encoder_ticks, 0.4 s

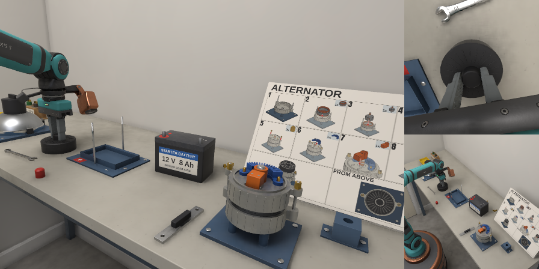R joints -37 -7 112 0 75 23, 475 307 49, 0 0 -100, -24 97 0, 30. Base. Camera 214 -583 318, 71 65 -29, 69 -72 5
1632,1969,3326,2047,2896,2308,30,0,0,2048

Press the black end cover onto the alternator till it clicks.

1631,1967,3315,2046,2909,2308,21,0,0,2048
